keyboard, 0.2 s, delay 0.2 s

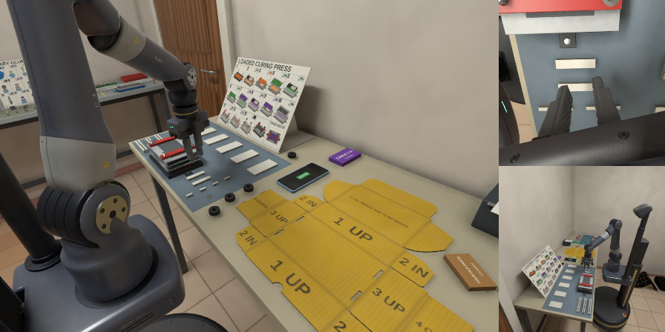R -190 361 697, 0 100 0, 62 0 79, 26. Base. Camera 445, -4 51 86, 100 7 0

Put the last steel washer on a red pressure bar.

> d13 f15 s36 e2
